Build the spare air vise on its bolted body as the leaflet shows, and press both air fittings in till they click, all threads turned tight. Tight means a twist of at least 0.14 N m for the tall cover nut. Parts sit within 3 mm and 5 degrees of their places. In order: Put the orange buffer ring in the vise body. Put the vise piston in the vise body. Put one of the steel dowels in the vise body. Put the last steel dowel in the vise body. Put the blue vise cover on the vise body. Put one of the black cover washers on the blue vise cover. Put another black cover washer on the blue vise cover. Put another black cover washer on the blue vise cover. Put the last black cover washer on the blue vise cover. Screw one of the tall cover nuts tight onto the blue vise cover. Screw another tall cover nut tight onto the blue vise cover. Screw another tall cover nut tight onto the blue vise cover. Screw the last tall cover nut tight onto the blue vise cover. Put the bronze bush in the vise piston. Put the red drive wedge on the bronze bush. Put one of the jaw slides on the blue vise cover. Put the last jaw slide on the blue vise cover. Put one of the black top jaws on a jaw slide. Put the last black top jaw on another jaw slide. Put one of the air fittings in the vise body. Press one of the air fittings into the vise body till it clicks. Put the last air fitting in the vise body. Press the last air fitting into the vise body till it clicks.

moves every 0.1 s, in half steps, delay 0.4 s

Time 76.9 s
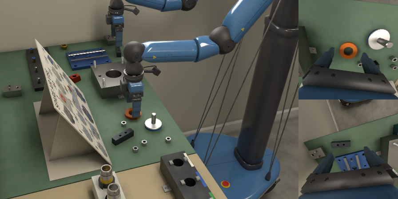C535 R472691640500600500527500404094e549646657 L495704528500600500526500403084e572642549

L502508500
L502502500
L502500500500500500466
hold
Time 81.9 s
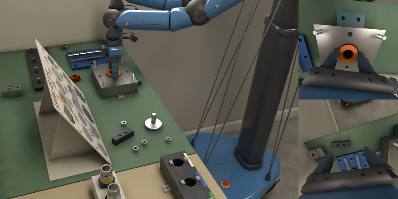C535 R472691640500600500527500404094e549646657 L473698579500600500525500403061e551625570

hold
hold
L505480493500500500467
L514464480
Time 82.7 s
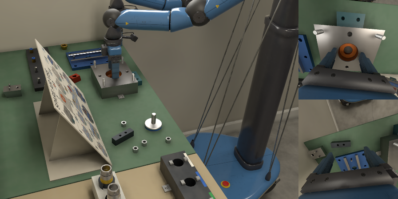C535 R472691640500600500527500404094e549646657 L473696579500600500525500403071e552626570

L558494408
L556494408
L556496408
L556496408
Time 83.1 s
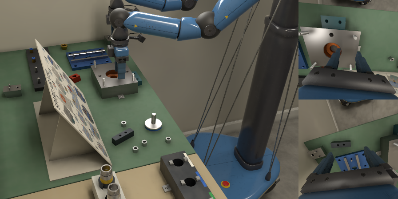C535 R472691640500600500527500404094e549646657 L482691564500600500525500403041e562636563

L556494408
L555494410
L555494412
L551496417
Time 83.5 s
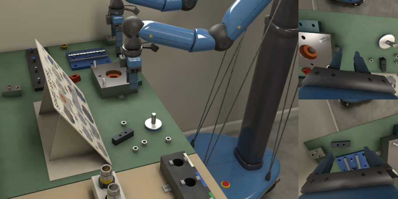C535 R472691640500600500527500404094e549646657 L494690543500600500525500403038e573643555

L543502430
L531510447
L518518469
L509520489
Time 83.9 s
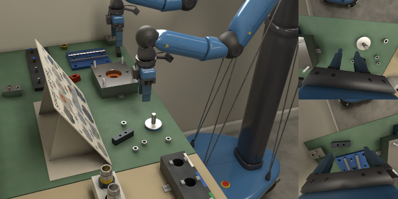C535 R472691640500600500527500404094e549646657 L506689523500600500525501403038e580646549

L502512498
L500504500
hold
hold
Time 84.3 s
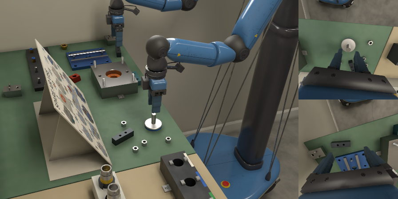C535 R472691640500600500527500404094e549646657 L514691511500600500525500403038e584647545

hold
L500512502
L498528502
L498536502500498500500
L498536502
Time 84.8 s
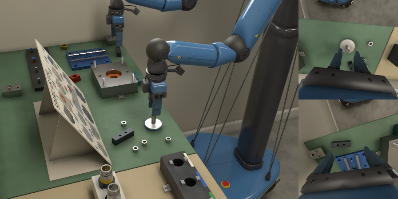C535 R472691640500600500527500404094e549646657 L514693511500600500525500403038e584648545

L498528502
L500520502
hold
L500502500
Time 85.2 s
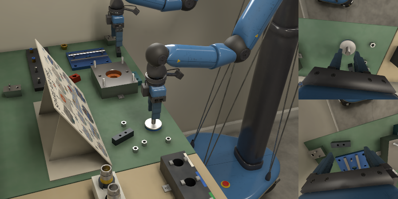C535 R472691640500600500527500404094e549646657 L513698511500600500526500403038e585648546

L500500500500500500469
hold
hold
hold
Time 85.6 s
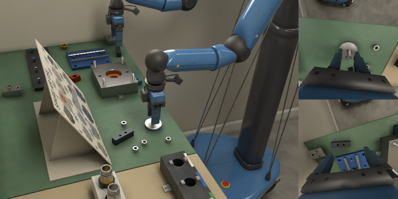C535 R472691640500600500527500404094e549646657 L513703511500600500526500403038e585648546

L500498500
hold
hold
hold
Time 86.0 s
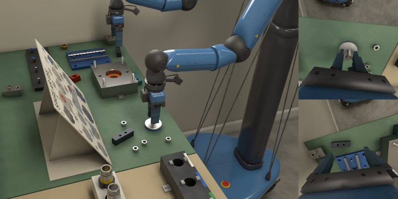C535 R472691640500600500527500404094e549646657 L513703511500600500526500403022e585648546

hold
hold
hold
L500496500
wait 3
L500480502
L497460508
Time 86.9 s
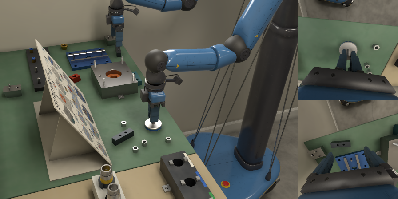C535 R472691640500600500527500404094e549646657 L513702511500600500526500403015e585648546

L482446531
L469442553
L459454570
L452470579
L449476583
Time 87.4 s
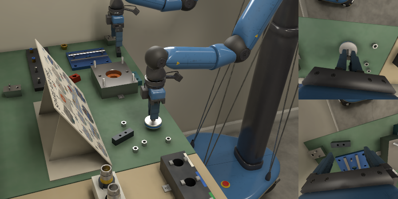C535 R472691640500600500527500404094e549646657 L513698512500600500526500403015e585648546

L450478583
L450478583500500502500
L450480583
L450484583
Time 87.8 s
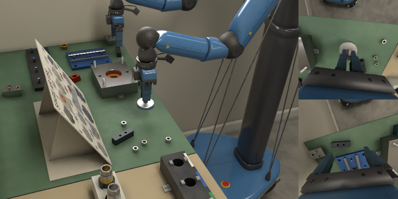C535 R472691640500600500527500404094e549646657 L504689527500600500526500403015e579646550

L450488583
L449490583
L449494583
L452496581
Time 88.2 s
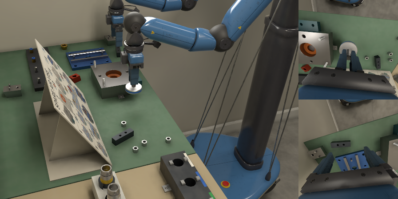C535 R472691640500600500527500404094e549646657 L493684545500600500526500403015e571642556

L456498576
L464504561
L474512544
L487518524
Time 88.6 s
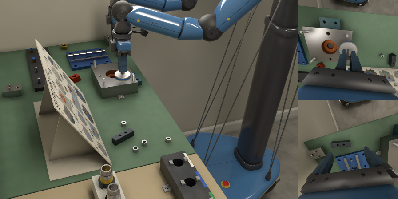C535 R472691640500600500527500404094e549646657 L482683564500600500526500403015e561635563

L495516509
L500510500
hold
hold
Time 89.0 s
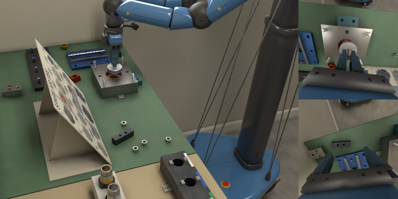C535 R472691640500600500527500404094e549646657 L473685578500600500526500403015e553627569

hold
hold
L500500500
L500504498
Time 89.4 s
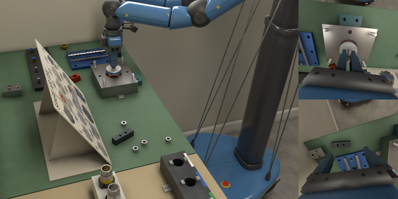C535 R472691640500600500527500404094e549646657 L473687579500600500526500403015e552626570

L502506498
L502508500
L500508500
L500508500
L500508500
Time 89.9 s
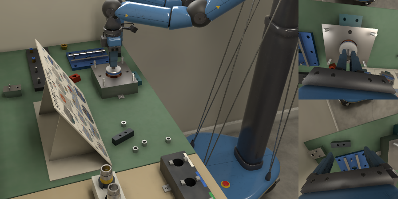C535 R472691640500600500527500404094e549646657 L473688579500600500526500403015e552626570

L502508500
L502508500
L500508500
L500508500
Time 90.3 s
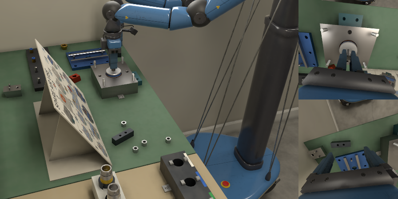C535 R472691640500600500527500404094e549646657 L473690579500600500526500403015e552626570

L500508500
L500506500
hold
hold
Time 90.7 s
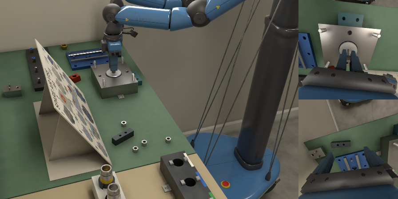C535 R472691640500600500527500404094e549646657 L473693579500600500526500403015e552626570

L502498500500502500510
L502498500500502500509
L500498500500500500500
hold
hold
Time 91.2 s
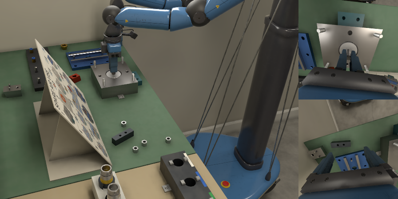C535 R472691640500600500527500404094e549646657 L473694579500600500526500403015e552626570

hold
hold
hold
hold
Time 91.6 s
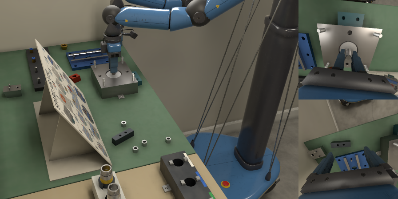C535 R472691640500600500527500404094e549646657 L473694579500600500525500403024e552625570

L502480500
L504456497
L513434488
L527428474
L548448453
L566474435
L573488426
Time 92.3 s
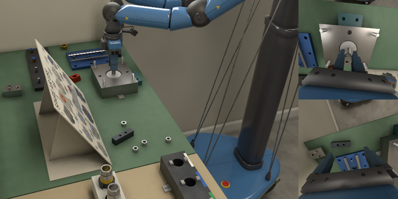C535 R472691640500600500527500404094e549646657 L473689579500600500525500403024e552627570

L573492426
L571494426499498504500
L571494426497498510500
L571494426498500512500
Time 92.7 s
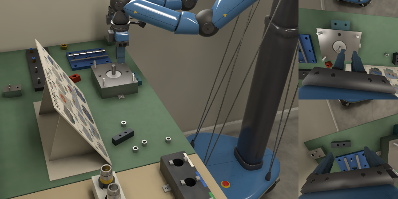C535 R472691640500600500527500404094e549646657 L482678569499600500525500403024e561635565

L571494426496500513500
L571494424496500513500
L571494424493500511500
L569492424493500507500
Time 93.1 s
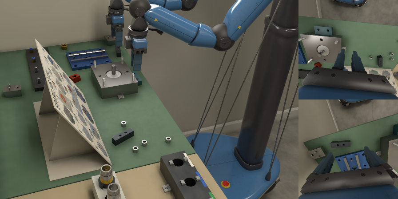C535 R472691640500600500527500404094e549646657 L498676552495600500526501403024e576645559

L569492424493500505500
L571494426492498503500
L573494426492498501500
L573492424492500501500
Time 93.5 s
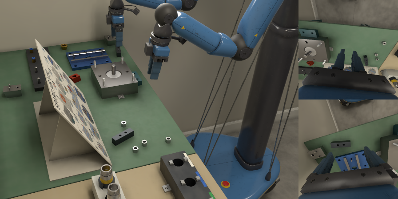C535 R472691640500600500527500404094e549646657 L513674536485599497526501403024e592652555

L573492424492500501500
L573492424492498499500
L571492424490498497500
L573494424490498497500
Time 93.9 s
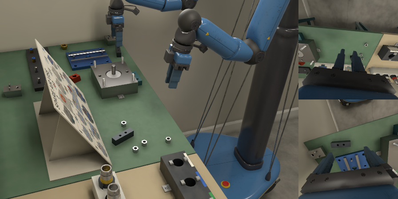C535 R472691640500600500527500404094e549646657 L529672519481598491527497404024e603654554

L573494424491498495500
L571492426493498495500
L567492431493498495500
L557494440493500495500
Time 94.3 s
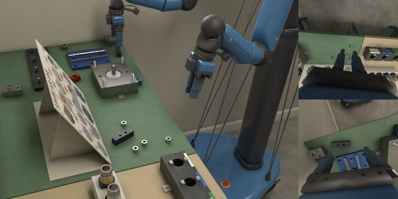C535 R472691640500600500527500404094e549646657 L545670502481597485527491404024e609655554

L546496452494500497500
L532496466496498497500
L519498479
L509498491
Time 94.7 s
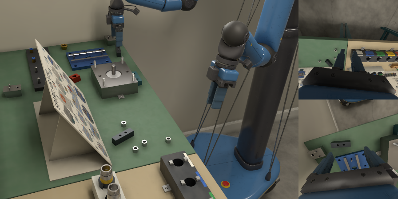C535 R472691640500600500527500404094e549646657 L560669486484597480528485405024e611655551

hold
hold
L500500500
hold
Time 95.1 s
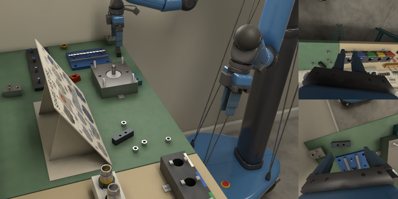C535 R472691640500600500527500404094e549646657 L568668478486596478528482406024e611655549

hold
hold
L500502500
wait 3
B501500500
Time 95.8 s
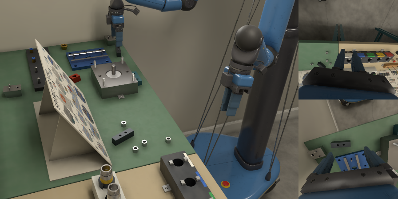C535 R472691640500600500527500404094e549646657 L568668478486596477528482406024e611655549

B504500502
B508499503
B512499505
B515499507
B519499508
B523499509
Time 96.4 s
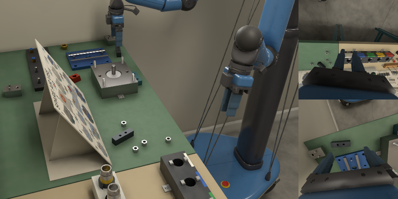C535 R472691639500600500527500404094e548646657 L568668478486596477528482406024e611655549

B526499511
B528499512
B531498513
B533498514
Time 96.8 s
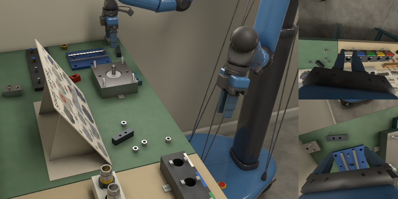C535 R465691635500600500529500404094e541646654 L564668475486596477530482406024e606655547

B535498514
B536498515
B537498516
B537498515
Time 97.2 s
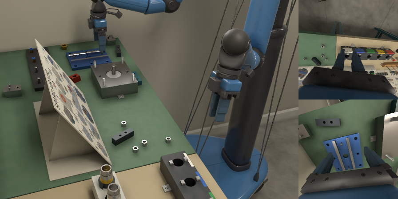C535 R452691626500600500532500405094e528646648 L557668470487596477534482408024e596655543

B538498515
B537499515
B535499515
B534498514
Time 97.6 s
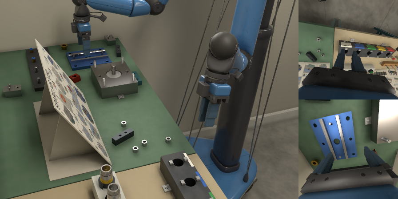C535 R436691615500600500537500407094e511646640 L548668464488596476538482409024e584655539

B533498514
L502498502 B530499513
B527499512
B525498510
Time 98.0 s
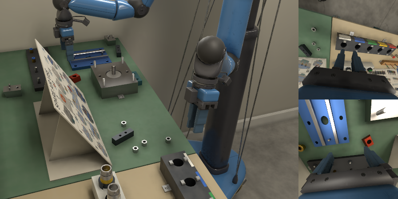C535 R420691602500600500541500409094e494646630 L540668457490596475542482411024e572655533

B522498509
B518499507
B514499506
B510499504
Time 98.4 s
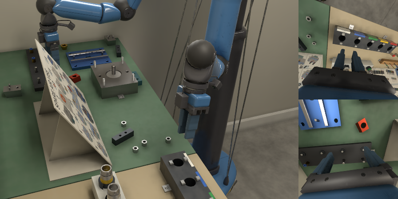C535 R408691590500600500545500411094e480646622 L533668450491596475546482413024e562655528

B507500503
hold
hold
hold
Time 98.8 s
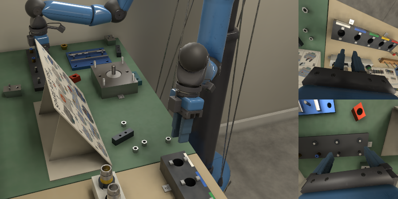C535 R400691584500600500547500412094e472646617 L529668446491596475548482414024e556655525

hold
hold
hold
hold
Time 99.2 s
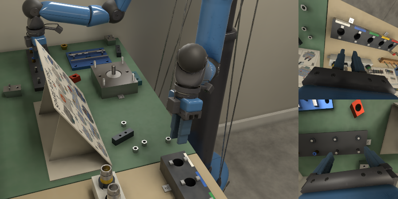C535 R399691582500600500547500412094e471646616 L528668445491596475548482414024e555655524

hold
hold
R491500511500500500460
R481502521500500500460
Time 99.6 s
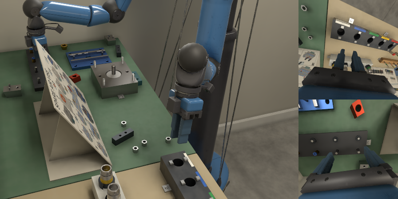C535 R399691582500600500547500412094e471646616 L528668446491596475548482414024e555655524

R468504532500500500460
R463508537500500500460
R470516532500500500460
R479520521500500500469
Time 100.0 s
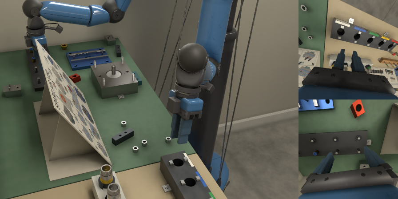C535 R399691583500600500547500412094e470646616 L529668445491596475548482414024e555655524

R489520511
R499514504
R502508500
R500502500
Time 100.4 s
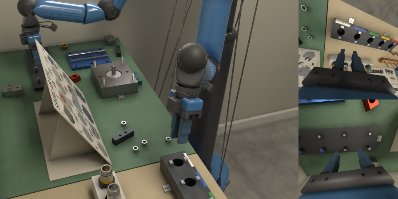C535 R392694590500600500547500412048e466644618 L528668446491596475548482414024e555655524

hold
hold
hold
R502510500
